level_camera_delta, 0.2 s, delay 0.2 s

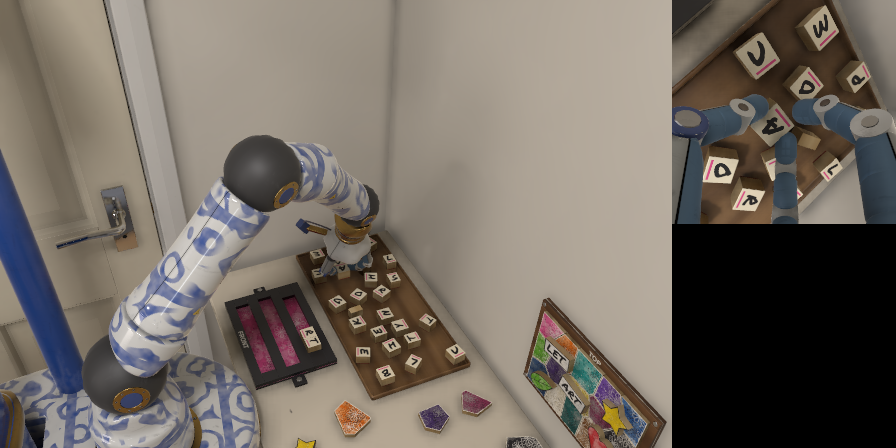R 2 876 987, -12 90 42, 71 -22 67, 24, tips 0 -22 146, 14 8 144, -18 12 146. Camera 934, -1 62 79, 100 1 0

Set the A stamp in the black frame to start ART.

R472475465490445492485t500503498i500500500m503494498
